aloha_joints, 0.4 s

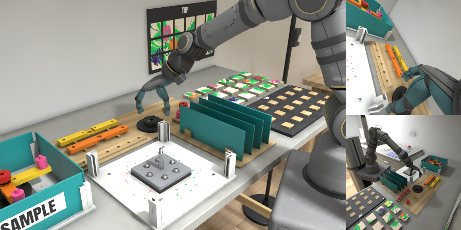R joints -11 18 -21 106 38 26 -46, 545 -20 87, -1 0 -100, 99 15 -1, 66, tips 13 0 104, 20 78 106, 6 79 106. Torso joints 525. Base. Camera 133 714 478, 39 -81 -43, -90 -43 0
[-0.187, 0.312, -0.358, 1.858, 0.668, 0.445, -0.796, 0.82, 0.013, 0.000, 0.104, 0.020, 0.078, 0.106, 0.006, 0.079, 0.106, 0.525, 0.000, 0.000, 0.000]

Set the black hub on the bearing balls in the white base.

[0.054, 0.558, -0.273, 1.602, 0.837, 0.529, -1.041, 0.81, 0.013, 0.000, 0.104, 0.020, 0.079, 0.106, 0.006, 0.078, 0.105, 0.525, 0.000, 0.000, 0.000]
